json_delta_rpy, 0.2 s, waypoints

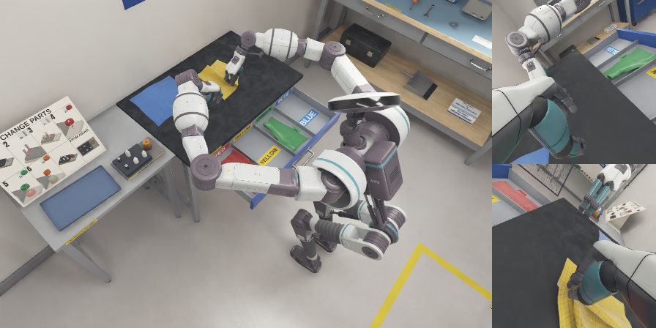R 896 -103 865, 8 1 -100, -1 100 0, 0, tips 19 50 154, 29 65 156, 5 56 152. L 814 146 936, 0 -1 -100, -1 100 -1, 57, tips 22 -19 153, 30 -97 155, 6 -97 155. Base. Camera -5 928 2158, 31 -44 -84, -75 -66 7

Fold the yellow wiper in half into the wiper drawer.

{"right": {"position": {"x": -20.6, "y": -0.5, "z": -1.1}, "rotation": {"roll": 0.0, "pitch": 0.6, "yaw": 0.0}, "thumb": {"thumb_x": 5.3, "thumb_y": 32.1, "thumb_z": -13.9}, "index": {"index_x": -0.2, "index_y": -23.6, "index_z": -10.3}, "middle": {"middle_x": 1.4, "middle_y": -4.9, "middle_z": -2.6}}, "left": {"position": {"x": 0.1, "y": -0.2, "z": -0.1}, "thumb": {"thumb_x": 0.1, "thumb_y": 0.3, "thumb_z": 0.0}, "index": {"index_x": 0.0, "index_y": -0.1, "index_z": 0.0}, "middle": {"middle_x": 0.0, "middle_y": -0.1, "middle_z": 0.0}}}
